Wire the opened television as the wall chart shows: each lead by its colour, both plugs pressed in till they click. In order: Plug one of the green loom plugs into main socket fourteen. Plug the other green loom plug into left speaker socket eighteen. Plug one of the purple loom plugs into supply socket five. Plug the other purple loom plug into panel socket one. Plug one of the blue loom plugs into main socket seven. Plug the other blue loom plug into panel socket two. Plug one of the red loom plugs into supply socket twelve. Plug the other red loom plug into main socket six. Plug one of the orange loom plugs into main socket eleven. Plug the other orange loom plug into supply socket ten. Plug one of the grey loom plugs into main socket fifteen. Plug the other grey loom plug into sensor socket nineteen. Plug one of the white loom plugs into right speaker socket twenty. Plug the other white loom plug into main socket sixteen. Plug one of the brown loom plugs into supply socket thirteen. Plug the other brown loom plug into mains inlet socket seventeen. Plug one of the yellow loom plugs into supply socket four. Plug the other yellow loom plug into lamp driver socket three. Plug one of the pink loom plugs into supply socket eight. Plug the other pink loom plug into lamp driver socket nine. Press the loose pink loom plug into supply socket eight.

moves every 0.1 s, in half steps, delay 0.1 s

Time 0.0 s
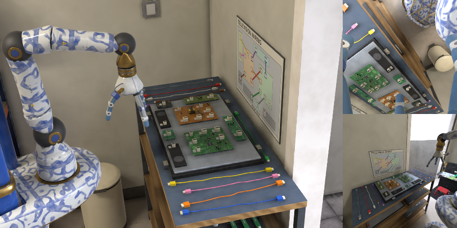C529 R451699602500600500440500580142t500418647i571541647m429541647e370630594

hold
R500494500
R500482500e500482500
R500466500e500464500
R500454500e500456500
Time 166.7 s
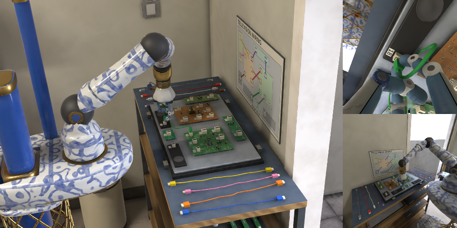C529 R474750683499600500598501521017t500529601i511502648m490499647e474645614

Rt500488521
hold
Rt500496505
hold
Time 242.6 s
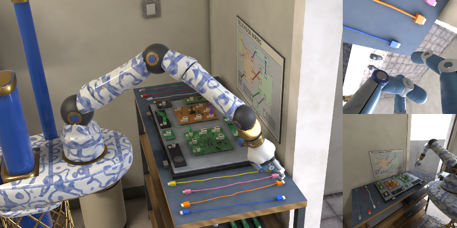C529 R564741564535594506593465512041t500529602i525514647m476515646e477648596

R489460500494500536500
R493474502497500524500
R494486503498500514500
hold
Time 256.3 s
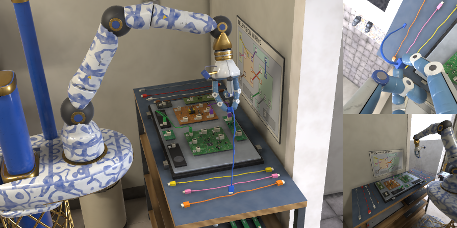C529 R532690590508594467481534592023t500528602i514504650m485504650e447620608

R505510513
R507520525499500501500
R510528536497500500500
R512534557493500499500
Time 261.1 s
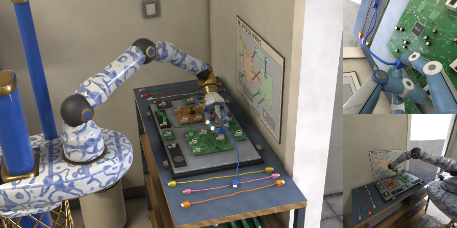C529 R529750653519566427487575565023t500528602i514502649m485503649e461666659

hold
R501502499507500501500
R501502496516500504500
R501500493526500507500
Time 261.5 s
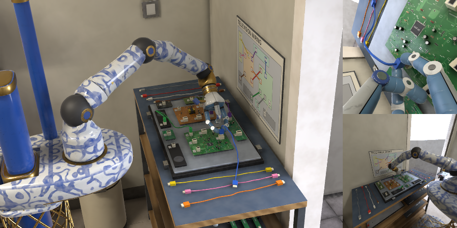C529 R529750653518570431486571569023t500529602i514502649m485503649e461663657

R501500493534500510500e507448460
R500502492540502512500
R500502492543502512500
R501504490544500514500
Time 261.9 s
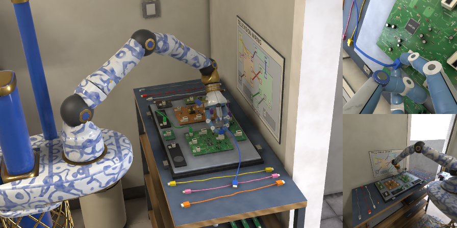C529 R529750652512586450482552584022t500528602i514501649m485501649e462654650

R501504490544500514500
R501504490544500514500
R500504492544500514500
R501504493542500511500
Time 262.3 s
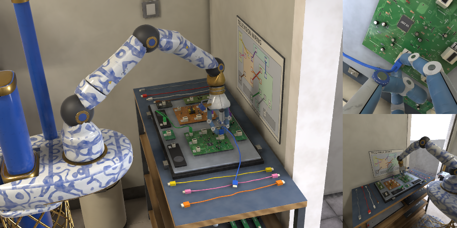C529 R529751652503599484479516596022t500529602i513502649m485502649e467644630

R501504493537502510500
R500502494527502509500
R501502496517500505500
R500502500504500501500
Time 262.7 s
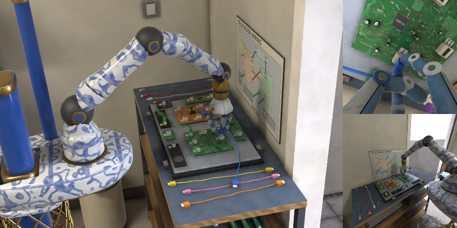C529 R529751651498600503479497598021t500528602i513502649m486503649e470642621

R499502501493500499500
hold
R499502501497500500500
hold
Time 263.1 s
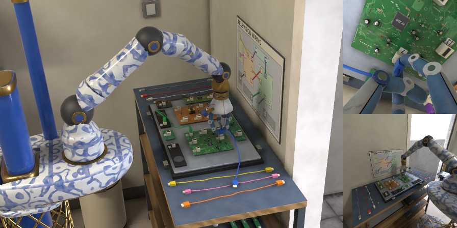C529 R529751651498600501479499598021t500529602i512502649m487503649e470642621

hold
hold
hold
R500500500
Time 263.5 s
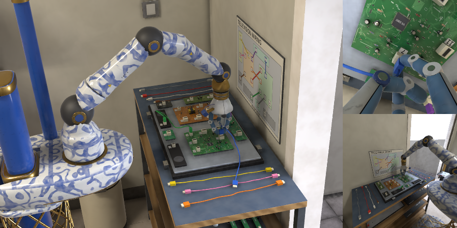C529 R529751651498600500479499598019t500528602i511502648m487503649e470642621

hold
Rt500493512
Rt500489519
hold
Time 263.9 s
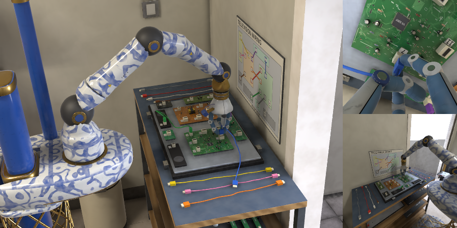C529 R529751651498600500479499598017t500524612i512502648m487503649e470642621

Rt500493511
Rt500497506
Rm512501496
Rt500498504i489502496
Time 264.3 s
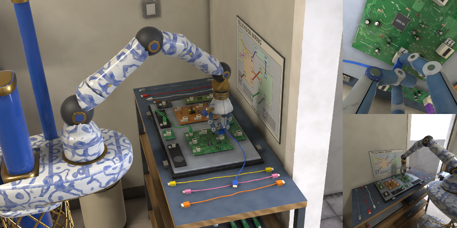C529 R529751651498600500479499598015t500518623i513501649m485502649e470642621

hold
hold
hold
hold
R499504501499504501500
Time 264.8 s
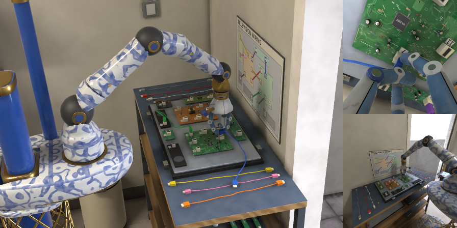C529 R529751651498600500479500598015t500517624i514501649m485502649e470642621

R500506500499506504500
R500508500499508504500
R500510500499510501500
R499512501500508500500
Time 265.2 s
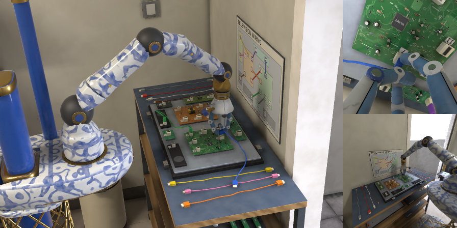C529 R530751651497600499484500599015t500517624i514501648m485503649e470644622

R497512500501502499500
R497514500500494497500
R497514500500488497500
R497514500500490500500
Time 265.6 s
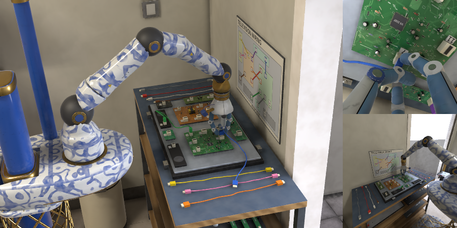C529 R530751651498600500484500599015t500517624i514501648m485502649e470643622

R499516499500498503500
R500516500498506509500
R501516501498512511500
R500518500
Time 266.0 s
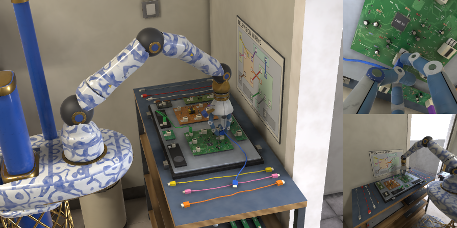C529 R530752651497600499482500598015t500517624i514501648m485502649e471644622

R499516499500500503500
R497514497500494497500
R497516497501492493500
hold
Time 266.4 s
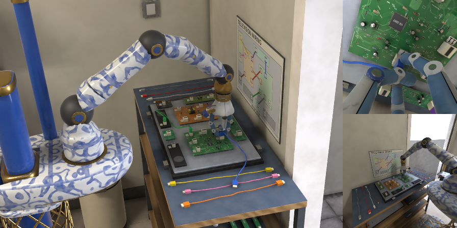C529 R530753651495600499484500599015t500518623i514501648m485502649e472646622

R499516499499502504500
hold
R499514499
R499510499t500499498
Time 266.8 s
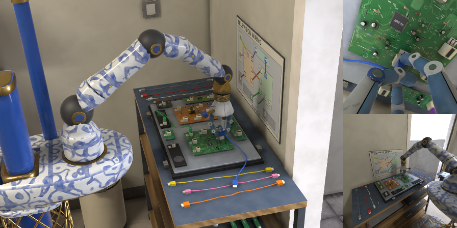C529 R530753651496600499483500599015t500518623i514502648m485502649e472645622

R499508499
hold
Rt500499500
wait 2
Rt500509487i508505500m491505500
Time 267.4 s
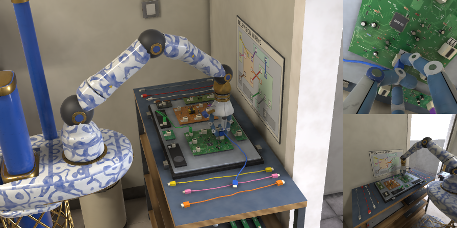C529 R530753651496600499483500599016t500518619i514502648m485503649e472645622

Ri508505499m492505499
Rt500508487m492505499
R500502500t500503491i509506499m491506499
Ri507506500m495506500
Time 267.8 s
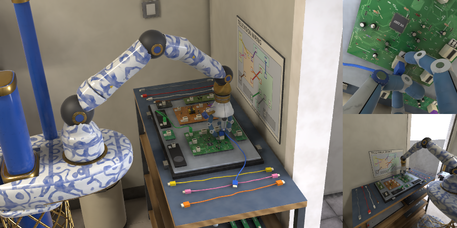C529 R529754651495600499483500599032t500527606i520507647m478507648e472646622

Rt500501497i504506500m498505499
Rt500501500m501504499
Ri499503500
hold
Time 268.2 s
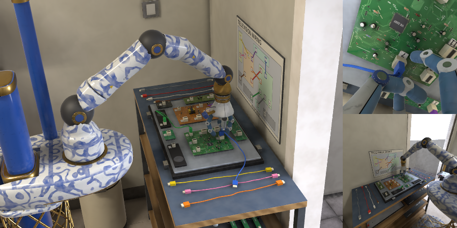C529 R529754651495600499483500599041t500529602i525513647m475513647e472646622

hold
R500496506
R498488511
R498472520i500500499
R495458526500504500500
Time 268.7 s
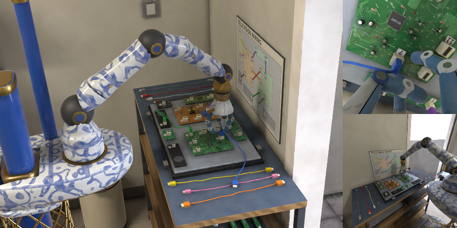C529 R529752653495600499483500599041t500529602i524514647m475514647e471645623

R497448521497514500500
R499446510494528500500
R501450493490546499500
R502458474489560498500
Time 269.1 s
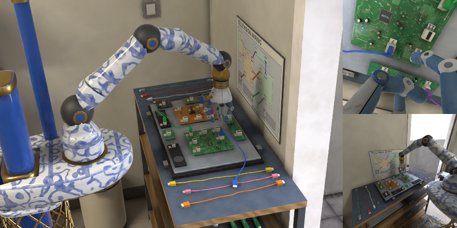C529 R529741656495600497499503600041t500529602i524514646m475514647e468642625

R503468464487568496500
R505476459486572495500
R504486457484572494500
R504494455484570494500
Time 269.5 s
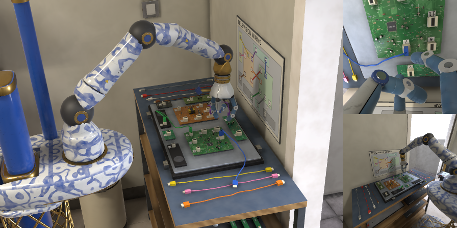C529 R530734647494599488556513582041t500529603i524514646m475514647e464638628

R505500453484570491500
R506504452485570489500
R505506453484568488500
R504506452482568487500
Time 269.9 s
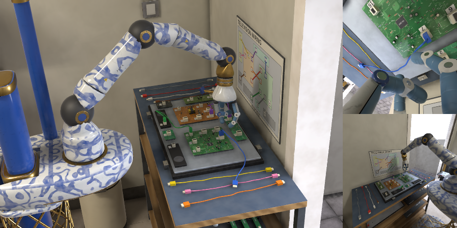C529 R531735637493598482588515546041t500529602i524514646m475514647e464639629

R504506452484568485500e498508520
R505504453485568484500
R505504453484568482500
R505506450482566481500
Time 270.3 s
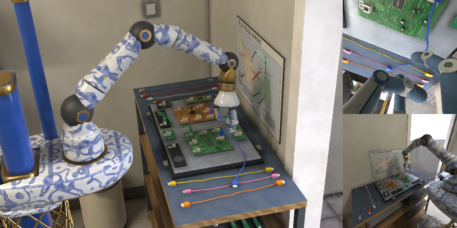C529 R532736626492596474600507493041t500529603i524514646m475514647e464641633

R504506452484566479500
R505506453485566478500
R505504453483564477500
R505504453482566475500
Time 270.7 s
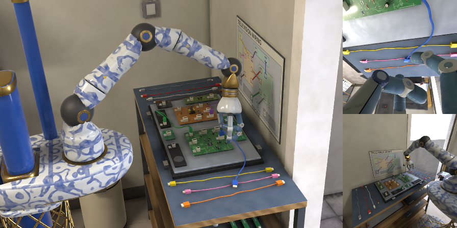C529 R533738615491594466583488446041t500529602i524514646m475514647e465644635

R506506452482566475500
R506508452483562474500
R505516450483558474500
R505524450483554474500
